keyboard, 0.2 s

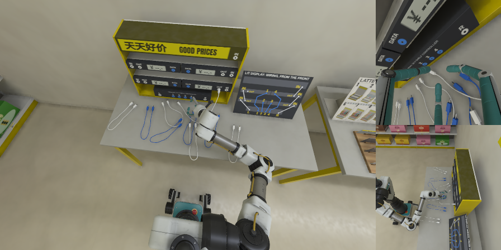R 25 850 584, -27 63 73, 22 78 -59, 41, tips 0 -27 199, 24 13 199, -24 14 199. Base. Camera 960, 0 89 46, 100 0 0

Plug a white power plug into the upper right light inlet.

> a40 f12 w11 q5
